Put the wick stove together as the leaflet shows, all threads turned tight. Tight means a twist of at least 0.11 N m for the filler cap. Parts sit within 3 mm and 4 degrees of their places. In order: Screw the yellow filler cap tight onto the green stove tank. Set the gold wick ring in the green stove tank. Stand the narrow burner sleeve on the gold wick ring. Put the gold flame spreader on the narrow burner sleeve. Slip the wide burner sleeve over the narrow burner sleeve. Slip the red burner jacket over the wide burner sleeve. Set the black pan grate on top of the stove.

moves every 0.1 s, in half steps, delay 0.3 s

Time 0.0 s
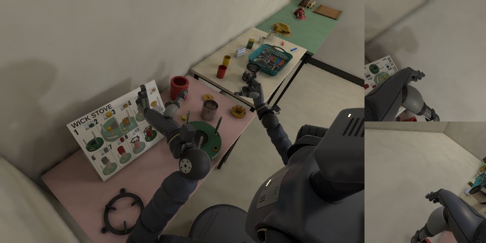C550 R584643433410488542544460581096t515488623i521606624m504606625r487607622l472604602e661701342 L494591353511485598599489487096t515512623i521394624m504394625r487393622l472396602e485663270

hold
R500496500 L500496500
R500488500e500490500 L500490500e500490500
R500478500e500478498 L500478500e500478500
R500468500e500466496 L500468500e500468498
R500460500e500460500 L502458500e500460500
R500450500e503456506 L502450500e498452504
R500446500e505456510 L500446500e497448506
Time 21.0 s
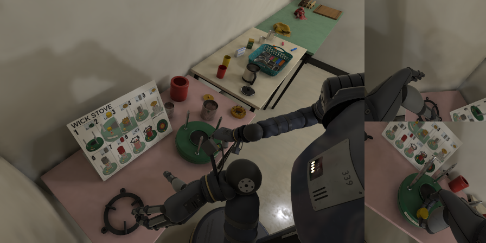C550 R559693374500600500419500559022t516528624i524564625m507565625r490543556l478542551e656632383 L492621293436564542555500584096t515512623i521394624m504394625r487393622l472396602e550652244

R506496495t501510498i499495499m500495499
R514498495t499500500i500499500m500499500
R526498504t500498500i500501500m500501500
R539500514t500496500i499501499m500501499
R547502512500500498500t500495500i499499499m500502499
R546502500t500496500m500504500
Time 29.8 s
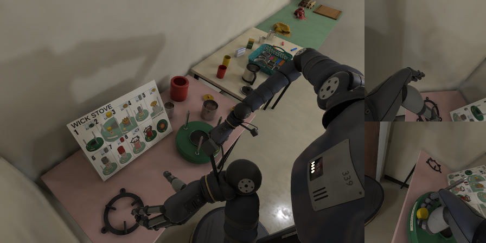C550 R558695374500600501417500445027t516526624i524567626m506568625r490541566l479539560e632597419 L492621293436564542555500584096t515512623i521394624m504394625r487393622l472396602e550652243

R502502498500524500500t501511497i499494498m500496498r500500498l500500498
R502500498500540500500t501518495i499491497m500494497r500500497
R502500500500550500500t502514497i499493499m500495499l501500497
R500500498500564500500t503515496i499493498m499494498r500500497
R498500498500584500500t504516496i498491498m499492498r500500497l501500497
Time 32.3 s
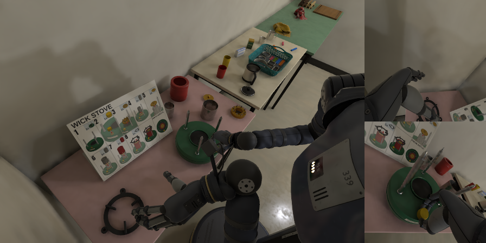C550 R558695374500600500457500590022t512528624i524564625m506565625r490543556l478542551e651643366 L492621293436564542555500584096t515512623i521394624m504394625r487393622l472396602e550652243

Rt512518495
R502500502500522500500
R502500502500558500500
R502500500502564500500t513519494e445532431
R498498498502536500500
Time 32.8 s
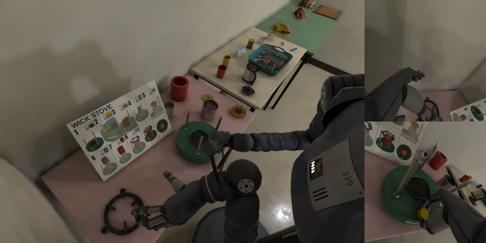C550 R558695374500600500467500594022t511528624i524564625m506565625r490543556l478542551e648647360 L492621293436564542555500584096t515512623i521394624m504394625r487393622l472396602e550652243

Rt514519494i497489496m500495497
hold
hold
R496500500500500500500t508509498i499494498m500497499
R496500500500492500500t500499500i500499500m500500501
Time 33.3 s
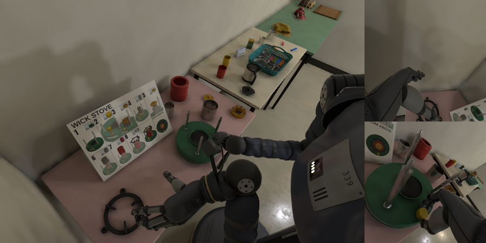C550 R559695374500600501499499600020t510529623i524565625m506564624r490543556l478542551e640652349 L492621293436564542555500584096t515512623i521394624m504394625r487393622l472396602e550652243

R498498500500460500500t500498500i500502500m500501500
R498498500498424500500t501497500i500503500m500503500
R500500500498406500500t502497500i500504500m500504500e567438618
R500500500500404500500t501497500i500504500
R500500500500404500500
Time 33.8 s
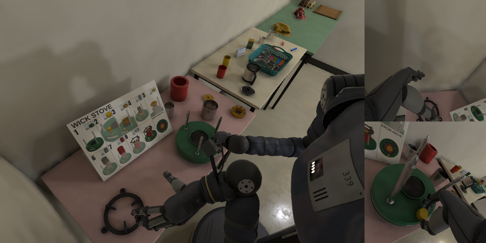C550 R559695374500600501486499599024t508527623i524565625m506565625r490543556l478542551e643650352 L492621293436564542555500584096t515512623i521394624m504394625r487393622l472396602e550652243

R500500498498404500500t501499500i500502500r500499501l500499501e513398641
R502500496498404498500t503500500m500501500r500499502l501497503
R502500498498402498500t504500500m500502500r500500505l501497504
R500500498498402500500t503500501i499500500m500502501r500499504l501499505
R500500500498406500500t502500501r500499506
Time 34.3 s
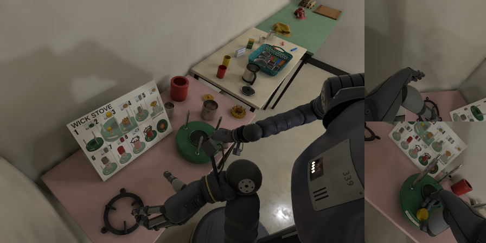C550 R558695374500600501411500545032t510523623i524571625m506569625r490542556l478541551e655630386 L492621293436564542555500584096t515512623i521394624m504394625r487393622l472396602e550652243

R500500504498426500500l500500502
R501500506500444500500t501500500r500499504l500500502
R502500502500452500500r500500502
R502498502498456500500r500500502l501500502
R500498504498470500500r500500501
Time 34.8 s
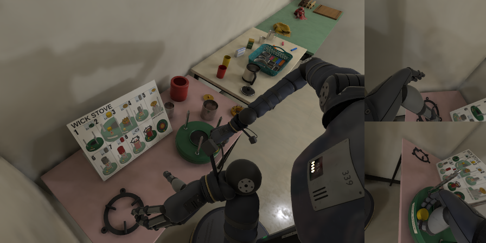C550 R558695374500600501405500468033t514523624i524571625m506571626r490541564l478539557e640604414 L492621293436564542555500584096t515512623i521394624m504394625r487393622l472396602e550652243

hold
hold
hold
hold
hold
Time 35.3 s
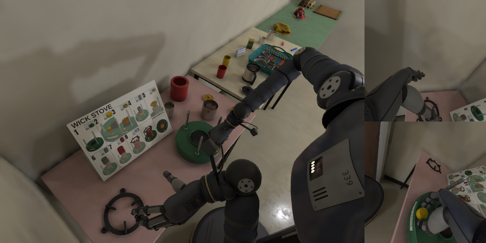C550 R558695375500600500417500444033t515523624i523571625m506571626r490540566l479539559e631596419 L492621293436564542555500584096t515512623i521394624m504394625r487393622l472396602e550652243

Rt500505500i500496500m500494500
R500500498500502500500
R500500498500504500500i500496500m500494500
R500500500500504500500t500499500i500496500m500494500
R500500500502506500500i500495500m500499499
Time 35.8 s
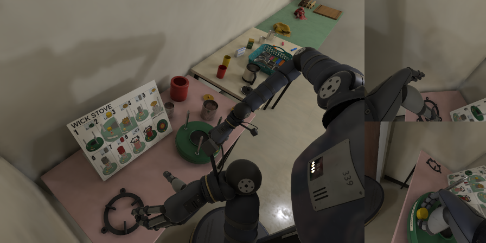C550 R558695374500600500417500444028t515525624i523569625m506568626r490540566l479539559e631596419 L492621293436564542555500584096t515512623i521394624m504394625r487393622l472396602e550652243

R502500500502510500500t501504500i500499500m500497499
R502502500500524498500t501513497i499497498m500494497r500500498l500500499
R502502500500540500500t502516496i499495498m500492497r500500497l500500497
R502500500500548500500r500500497l501500497
R500500498500560500500t505517495i499493498m499490496r500500497
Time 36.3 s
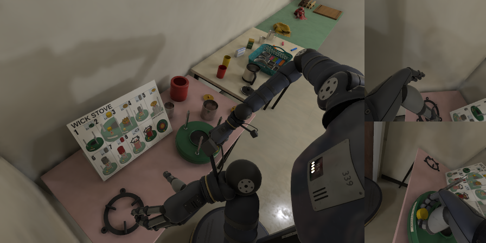C550 R558695374500600501413501450025t514526625i524566626m506565626r490540566l479539559e633598418 L492621293436564542555500584096t515512623i521394624m504394625r487393622l472396602e550652243

R498500498500580500500t507518495i499492498m499488495r500500497l501501498
R500498502500580502500t510519494m499487495l500500498
R500498500502546502500r500500497l500500498
R500500500502516500500t512518495i498493498l500500498
Rt513518495m498487495r500501497l500501498
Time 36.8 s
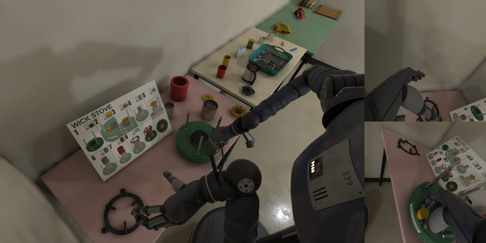C550 R559695374501600500400501505021t508529623i524564625m507565625r490540561l479540555e645609409 L492621293436564542555500584096t515512623i521394624m504394625r487393622l472396602e550652243

hold
R500498502t508510498i498496499m499493497r500500499
Rt501501500i500499500m501500500r500499501l500499501
R500488502t500499500i500501500m501501500
R502468502500504500500t500498500i500503500m501502500r500500501
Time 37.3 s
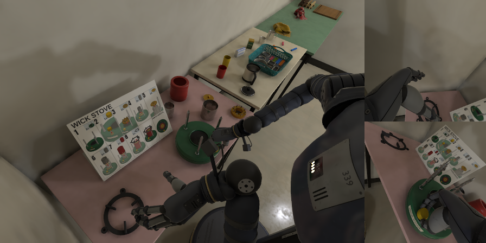C550 R559695374500600500401500517021t508529623i525564625m506565626r490541558l478540552e649615403 L492621293436564542555500584096t515512623i521394624m504394625r487393622l472396602e550652243

R508458503502510502500t500497500i500503500m500503500
R521464506503522506500t501493500i500506500m500507500r500500502l501500501
R529474509505532508500t504485500i499515500m500514499r500500503l500500503
R533480513505536508500t505483501i499517500m499516499r500500504l500500503
R534482515505536508500r500501503l500500503e546506458
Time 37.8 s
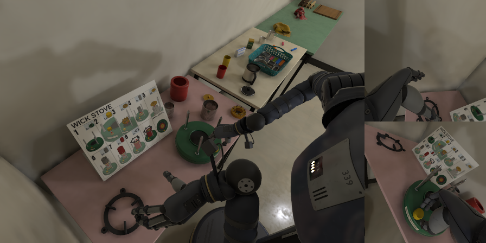C550 R560689375499600501403499522028t508526623i525568625m507569626r490540559l478539553e650612405 L492621293436564542555500584096t515512623i521394624m504394625r487393622l472396602e550652243

R534484515507536507500t503494500r500501503l500500503e544510454
R532486515507538507500r500500502e541516448
R532490519507538505500t501499500r500500502
R532494523504536504500l501500501
R533498527502536502500i499500500r500500501
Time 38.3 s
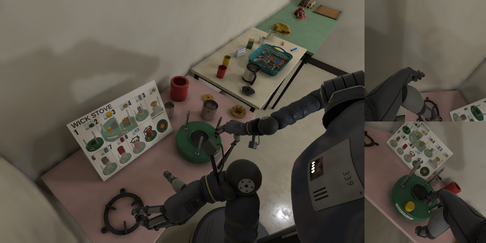C550 R568684379493599507416490553063t514508624i524586625m506586625r490541564l478539558e663613395 L492621293436564542555500584096t515512623i521394624m504394625r487393622l472396602e550652243

R531502531500538500500
R531506535500538500500
R532512539498538498500e510512473
R532516543496536498500e504510482
R530518547494536499500e503510484
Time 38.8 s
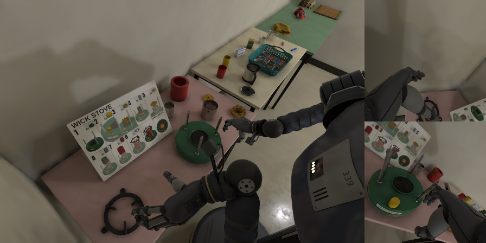C550 R577683386494599511439487579064t515507624i523586625m506586625r490541566l479539559e671617382 L492621293436564542555500584096t515512623i521394624m504394625r487393622l472396602e550652243

R531520551494538499500e501512484
R531520555494538501500e499510486
R533520557494536501500e499510490
R536520563494536501500e497510492
R535518571496538502500e494510497
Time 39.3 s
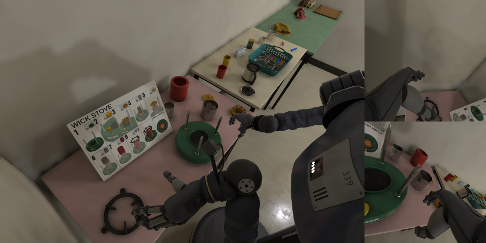C550 R586687399498600508470492595064t515507624i523586625m506586625r490541566l479539559e673619376 L492621293436564542555500584096t515512623i521394624m504394625r487393622l472396602e550652243

R535516579496538502500e490510501
R536516589496536502500e487510507
R539516595498536502500e483510514
R539514599498538502500e480512518
R539512601498536502500e476514520
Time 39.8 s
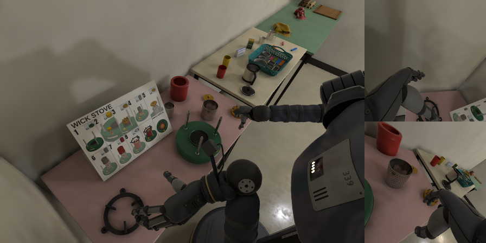C550 R595693418498600503504497600064t515507624i523586625m506586625r490541566l479539559e672622374 L492621293436564542555500584096t515512623i521394624m504394625r487393622l472396602e550652243

R537512599500536504500e470516523
R532512585500532502500e470514523
R524508564500522502500e476510520
R516504539502514502500
R507502515502506500500
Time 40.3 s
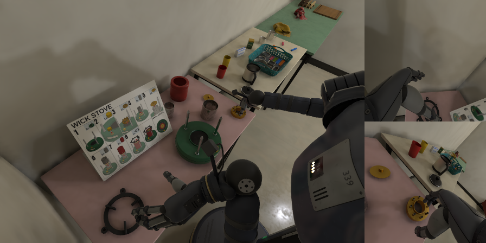C550 R605697444496600502538499593064t515507624i523586625m506586625r490541566l479539559e666625379 L492621293436564542555500584096t515512623i521394624m504394625r487393622l472396602e550652243

hold
hold
R500498498500500500500
R500500500
R500500500
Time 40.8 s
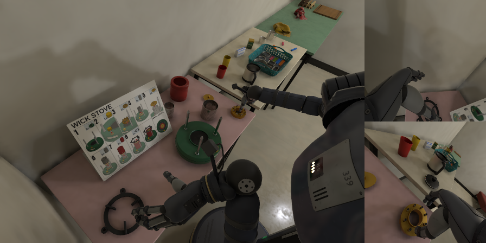C550 R608698452495600503546499589064t515507624i523586625m506586625r490541566l479539559e662627382 L492621293436564542555500584096t515512623i521394624m504394625r487393622l472396602e550652243

hold
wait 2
R498512498t500493500i500508500m500507500
R498524496t500484500i500516500m500516500
R498530496t501482499i500515500m500518500
R498532498
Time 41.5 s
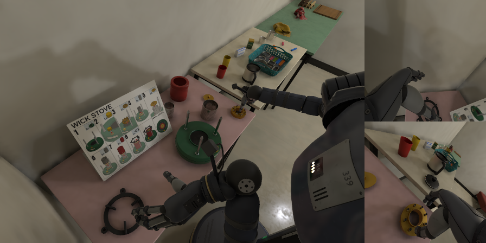C550 R608698452495600503546499589065t515507624i523586625m506587625r490541566l479539559e662627382 L492621293436564542555500584096t515512623i521394624m504394625r487393622l472396602e550652243

R498532498498500500500t500495499i500505499
R498532500
R498528500
R498522500e492506501
R500512500e496500502
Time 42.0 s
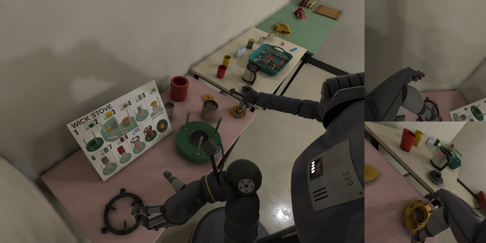C550 R607706451495600502546500589096t515488623i523604625m506606625r490541566l479539559e659630381 L492621293436564542555500584096t515512623i521394624m504394625r487393622l472396602e550652243

Re500498502
hold
hold
Rt500506502i500495501m500496500
Rt500507502m500495500
Rt500506501m500495500
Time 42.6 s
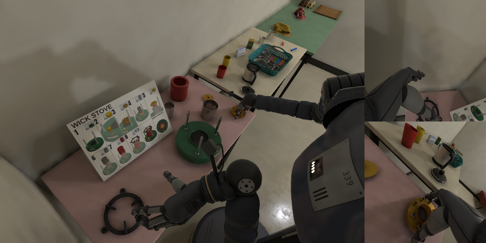C550 R607710451495600502546500589096t515487623i523605625m506606625r490541566l479539559e657632381 L492621293436564542555500584096t515512623i521394624m504394625r487393622l472396602e550652243

Rt500501500i500505498m500495500
Rt500499500m500495500
Rm500495500
Rm500495500
Rt500502501m500499500
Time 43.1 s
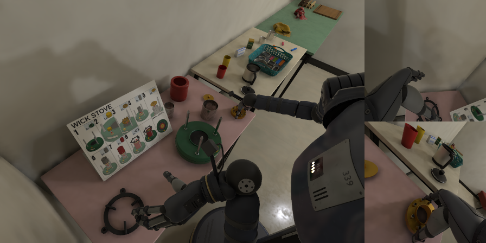C550 R607710451495600502545500589092t515492624i523598627m506600625r490541566l479539559e657632381 L492621293436564542555500584096t515512623i521394624m504394625r487393622l472396602e550652243

Rt500510502i501500500m500497500r500500499l500500499
Rt500519503i500496501m500493500r500500497l500500497
Rt501523504i500494502m500490500
Rm500488500r500500497l501500497
Rr500500497
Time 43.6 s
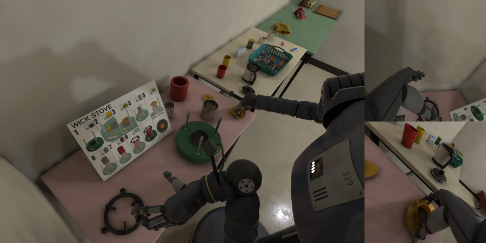C550 R607710451495600502545500589091t515492624i523599626m506596625r490541565l479539559e657632381 L492621293436564542555500584096t515512623i521394624m504394625r487393622l472396602e550652243

Rt500518502i500493501l501501498
Rr500500497l500500498
R500498500
R500480500r499500497l500500498
R498462496
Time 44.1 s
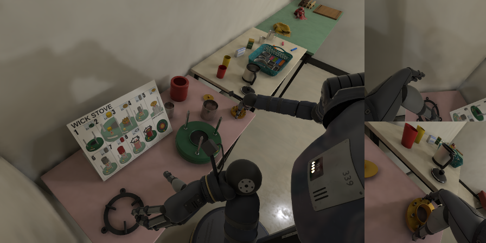C550 R607710451495600502546501589087t515495625i524598627m506597625r491540561l479540555e657631381 L492621293436564542555500584096t515512623i521394624m504394625r487393622l472396602e550652243

R490450483502494500500
R483446465500484500500m500487500r500501498l500501499
R471448444500474500500e535470493
R461452429500468500500e535470493
R457454422500466500500r500502499l500501499e532472493
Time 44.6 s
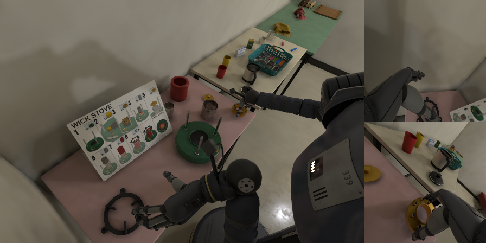C550 R606702449495600502543500591087t515495625i524598626m506597625r490540558l479540552e660629381 L492621293436564542555500584096t515512623i521394624m504394625r487393622l472396602e550652243

R453452424500466500500e524474498
R444450433498466500500e511478511
R435450446498466500500e496486524
R422452463498470500500e477494538
R414454482500474500500e458500550
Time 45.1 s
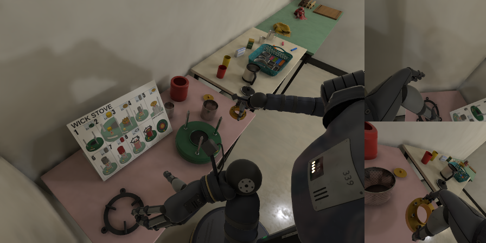C550 R595689430495600501514500599087t515495625i524597626m506596625r490543556l478542551e669622379 L492621293436564542555500584096t515512623i521394624m504394625r487393622l472396602e550652243

R410456500500478500500e443504557
R407460511498482500500e435506560
R405466513498482500500e429506557
R404474507500478500500e428508547
R410486486500472502500e435510534
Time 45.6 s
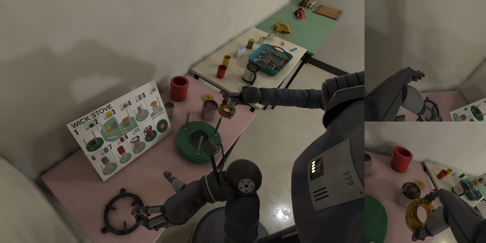C550 R576678423495600500491500600087t515495625i524597626m506596625r490543556l478542551e661621390 L492621293436564542555500584096t515512623i521394624m504394625r487393622l472396602e550652243

R418498463500468502500e448514521
R436514442500466500500t499518503i499494502e462518505
R451526428500464500500e477518494
R466538417498464502500e491520487
R476542412498464502500
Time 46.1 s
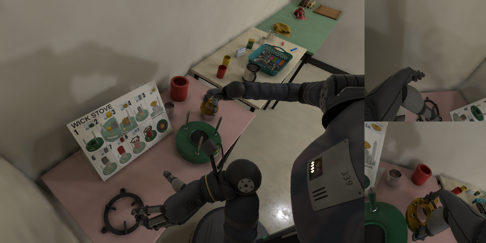C550 R549673420496600498465500594087t515495625i524598626m506596625r490543556l478542551e643624401 L492621293436564542555500584096t515512623i521394624m504394625r487393622l472396602e550652244

R480542413500464502500
R480538417500466500500
R484530435500474500500
R488520457498482500500
R496510478
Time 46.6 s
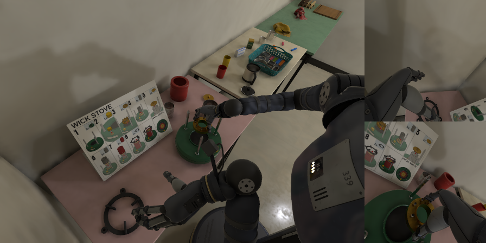C550 R541684398497600497436500577088t515495625i523598627m506596625r490543556l478542551e639629398 L492621293436564542555500584096t515512623i521394624m504394625r487393622l472396602e550652243

R499502494
hold
hold
hold
hold
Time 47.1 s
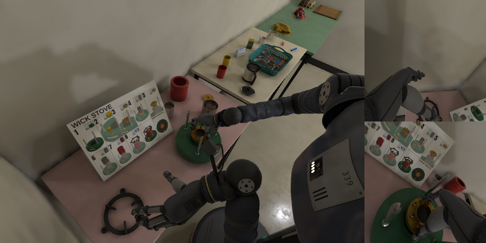C550 R539688389497600496428501570088t515495625i523598627m506596625r490543556l478542551e637633395 L492621293436564542555500584096t515512623i521394624m504394625r487393622l472396602e550652243

hold
R502510502
R502520504t500517502
R502522502500500502500
R502518502
R502516502
R500514500
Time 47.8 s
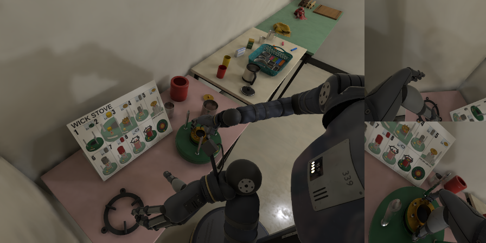C550 R540690390497600496428501570088t515495625i523598627m506596626r490543556l478542551e637633394 L492621293436564542555500584096t515512623i521394624m504394625r487393622l472396602e550652243

R500512498
R500510500
R500506500
hold
hold
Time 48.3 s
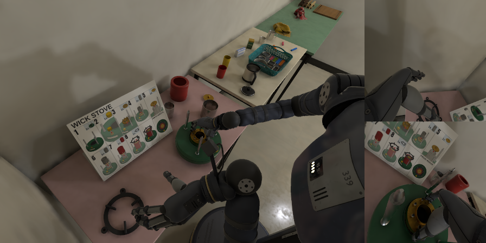C550 R540694390496600496428500570087t515494625i523598627m506596625r490543556l478542551e638634393 L492621293436564542555500584096t515512623i521394624m504394625r487393622l472396602e550652243

Rt500509502i499497501m501494500
R502498500t500501500i501500500m500500501
R502480500t500499500i500501500m500502500
R502460498t500498500i500502500m500503500e500482520
R511444487502504498500t500497499m500504499
R518442480502508498500t500496499i500504499m500509500r500500503l500499504
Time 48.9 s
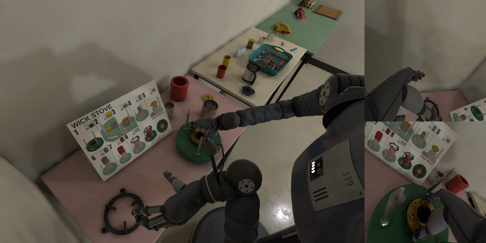C550 R540694390496600496429500570089t515493624i523598627m506596626r490543556l478542551e638634392 L492621293436564542555500584096t515512623i521394624m504394625r487393622l472396602e550652243

R515454507498510504500t500496499i500506498m500507500r500499504l500499503
R504468548495510511500i500506498r500498507l501498505
R494480583491506515500i500504499r500499504l500500503
R483488604488504517500i501504499r500501503l500501503
R474494609484502520500r500500502l500500502e507450537
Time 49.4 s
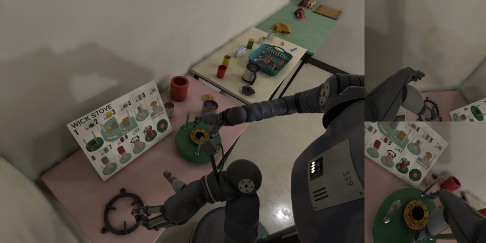C550 R542682389495600497432499573096t515489623i523601626m506605626r490542558l478541553e640631395 L492621293436564542555500584096t515512623i521394624m504394625r487393622l472396602e550652243

R466498606482504522500e495464531
R455504599482506526500r500500502e480484522
R444512591480508526500r500500502l501500501
R433524582478508526500r500499501
R427530575478510528500r500499501l500500501
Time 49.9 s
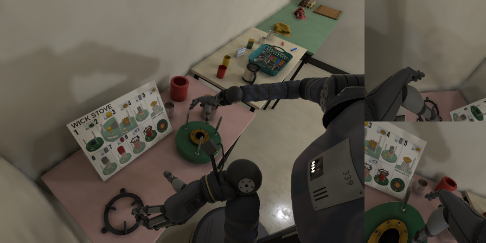C550 R537679414479597484435498576096t515488623i524604625m506606626r490541564l478540558e643619404 L492621293436564542555500584096t515512623i521394624m504394625r487393622l472396602e550652243

R426534567478510528500l500499501
R429532561480508526500e418522502
R442524547486508521500e427526493
R459518532489506515500e444526485
R477512514495502509500e467518489
